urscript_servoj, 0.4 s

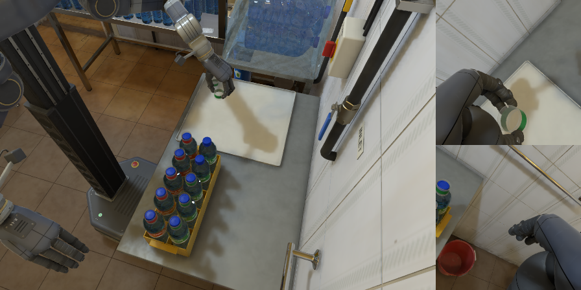R joints 88 63 -50 109 69 -97 2, 400 -430 358, 0 0 -100, 100 0 0, 96, tips 15 -12 123, 21 106 124, 4 106 125, -13 107 122, -28 104 102. L joints 62 68 -85 112 47 -74 42, 492 216 247, 0 0 -100, -100 9 0, 29, tips 15 -25 124, 24 -69 125, 6 -69 125, -10 -43 56, -22 -42 51. Torso joints 729. Base. Camera 790 -457 995, -23 51 -83, 92 40 -1
servoj([1.5383, 1.1065, -0.8666, 1.8938, 1.2044, -1.6889, 0.0332]) # right
rq_move(0) # right
set_thumb([0.015, -0.012, 0.123]) # right
set_index([0.021, 0.106, 0.124]) # right
set_middle([0.004, 0.106, 0.125]) # right
set_ring([-0.013, 0.107, 0.122]) # right
set_little([-0.028, 0.104, 0.102]) # right
servoj([1.0906, 1.1935, -1.4921, 1.9482, 0.8182, -1.2878, 0.7342]) # left
rq_move(179) # left
set_thumb([0.015, -0.025, 0.124]) # left
set_index([0.024, -0.069, 0.125]) # left
set_middle([0.006, -0.069, 0.125]) # left
set_ring([-0.010, -0.043, 0.056]) # left
set_little([-0.022, -0.042, 0.051]) # left
set_torso([0.729])
set_base([0.000, 0.000, 0.0000])

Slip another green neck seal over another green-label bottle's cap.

servoj([1.5383, 1.1082, -0.8645, 1.8935, 1.2069, -1.6904, 0.0338]) # right
servoj([0.7929, 1.2396, -1.4449, 1.8519, 0.8637, -1.2757, 0.7228]) # left
rq_move(218) # left
set_thumb([0.017, -0.043, 0.119]) # left
set_index([0.023, -0.060, 0.123]) # left
set_middle([0.006, -0.061, 0.122]) # left
set_little([-0.021, -0.041, 0.051]) # left
set_base([0.000, 0.000, -0.0001])
